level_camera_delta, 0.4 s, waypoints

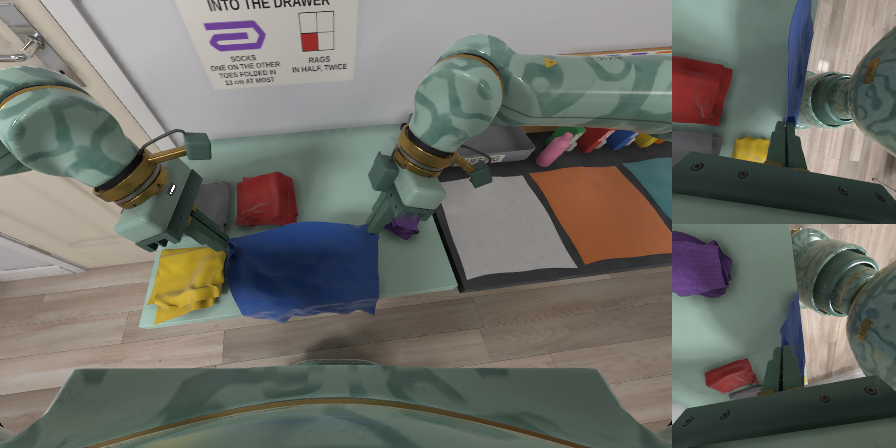R 62 349 200, -31 93 -20, 15 -16 -98, 2. L -179 350 170, 36 92 -12, 9 -16 -98, 1. Base. Head 0 60. Camera 1271, 0 87 50, 100 0 0

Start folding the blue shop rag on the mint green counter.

R493511558514502502498 L493510558512497502499 B500500500 E500500
